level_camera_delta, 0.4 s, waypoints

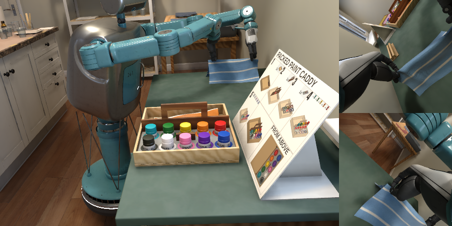R 193 412 1488, 10 99 -1, 11 0 99, 0, tips 17 43 121, 21 58 123, 5 41 122. L 387 412 1468, 14 99 -2, 11 1 99, 0, tips 17 -53 122, 21 -67 125, 5 -41 122. Base. Camera 518, -3 42 90, 100 7 0

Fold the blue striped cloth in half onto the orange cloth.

R480456492500500499500t499499500i500497499m500502501 L481457492499501501500t500494497i500505499m500499501 B500500500
